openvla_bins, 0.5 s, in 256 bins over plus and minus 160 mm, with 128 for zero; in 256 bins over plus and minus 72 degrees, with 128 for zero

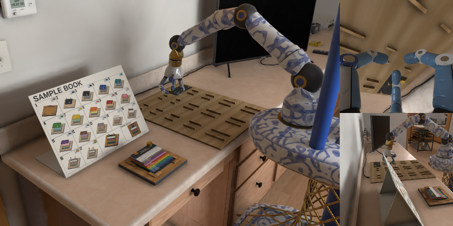R 9 -98 1671, -10 84 53, -77 -40 50, 32, tips 0 -24 133, 21 12 133, -21 12 132. Base. Camera 1492, 1 -89 -45

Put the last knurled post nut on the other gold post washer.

126 95 211 131 127 131 58 128 128 128 128 128 128 128 128 128 128 128 128
